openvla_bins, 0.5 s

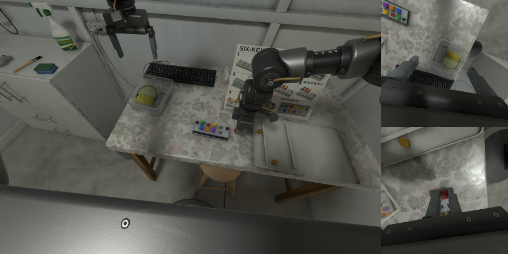R 202 11 617, 1 56 83, -24 80 -55, 17. L -181 -249 501, 0 56 83, -100 -8 5, 110. Base. Camera 601, 0 -56 -83

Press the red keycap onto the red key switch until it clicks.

53 100 153 128 129 130 0 128 128 128 128 128 128 255 128 128 128
